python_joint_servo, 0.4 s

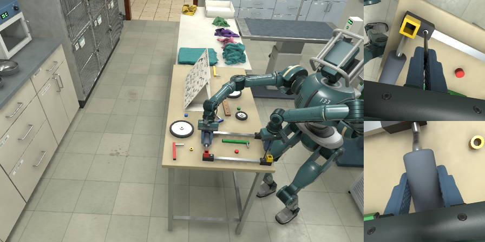R joints 79 32 -78 61 -88 69 -33, 639 -179 863, 22 36 -91, 85 -53 0, 35. L joints 131 11 -132 102 -51 58 136, 420 50 937, 1 1 -100, 95 -32 0, 4. Torso joints 329. Base. Camera 1251 627 1882, -37 -66 -66, -89 46 4
right.servo_j([1.373, 0.556, -1.366, 1.060, -1.535, 1.204, -0.572])
right.gripper.move(0.035)
left.servo_j([2.289, 0.190, -2.303, 1.787, -0.882, 1.009, 2.366])
left.gripper.move(0.004)
torso.move(0.329)
base.move(0.000, 0.000, 0.000)

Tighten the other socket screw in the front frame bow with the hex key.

right.gripper.move(0.000)
left.servo_j([2.185, 0.299, -2.163, 1.826, -1.059, 1.111, 1.574])
left.gripper.move(0.000)
